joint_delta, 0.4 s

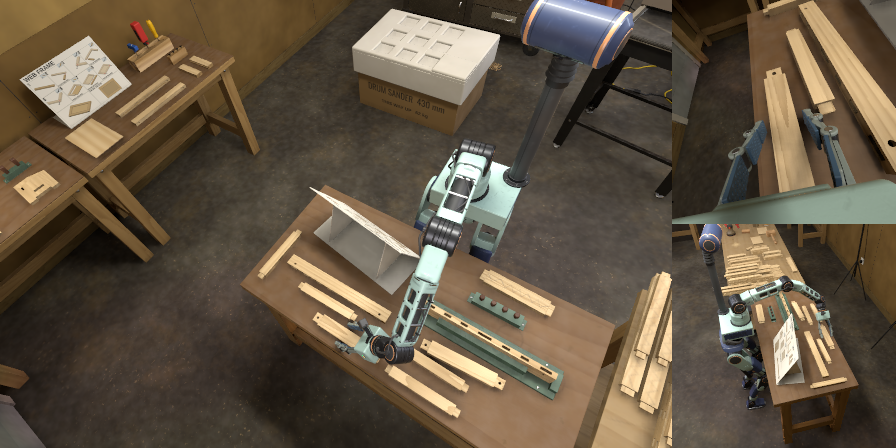R joints -7 76 -3 59 -48 64 -52, 651 -140 27, -3 -71 -70, -100 5 -1, 65. Torso joints 362. Base. Camera 943 177 1353, -42 -37 -83, -53 84 -11

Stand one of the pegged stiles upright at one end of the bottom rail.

R499498500505498496501461 B500500500
